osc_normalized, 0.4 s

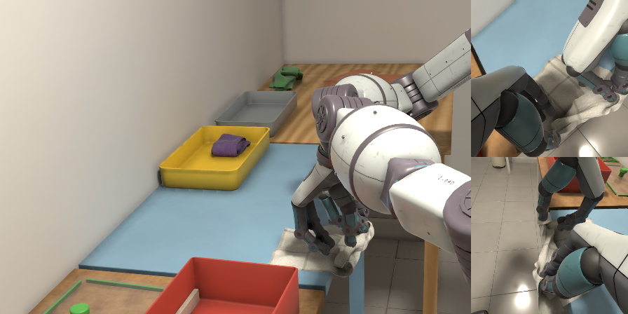R 470 17 26, -41 5 -91, 54 82 -20, 0, tips 23 50 154, 31 66 156, 5 59 154. L 513 140 49, -34 6 -94, -88 34 34, 27, tips 21 -34 153, 30 -81 155, 6 -82 154. Base. Camera 489 1359 645, 16 -93 -33, -99 -14 -6

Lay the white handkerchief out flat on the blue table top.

[0.004, -0.001, 0.008, 0.000, 0.000, 0.000, 0.90, -0.010, -0.185, 0.040, 0.005, 0.162, 0.033, -0.003, 0.141, 0.021, 0.277, -0.005, 0.015, -0.058, -0.340, -0.051, 0.55, 0.000, 0.000, 0.000, 0.000, 0.000, 0.000, 0.000, 0.000, 0.000, 0.000, 0.000, 0.000]
